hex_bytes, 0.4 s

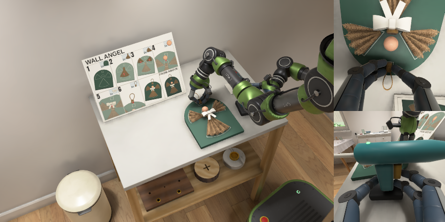R 292 1174 1018, -92 30 -23, -26 -4 97, 35, tips 0 -30 146, 12 31 146, -12 14 147. L 88 1196 1037, 3 100 -8, -93 0 -38, 9, tips 0 13 145, 12 -14 145, -12 -13 145. Base. Camera 1234, -4 77 63, 100 5 0

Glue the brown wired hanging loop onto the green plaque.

800800800800800800D698007BC81080083281780083E812800800800800800800FFE80082180C8007E58068007E780A800800800
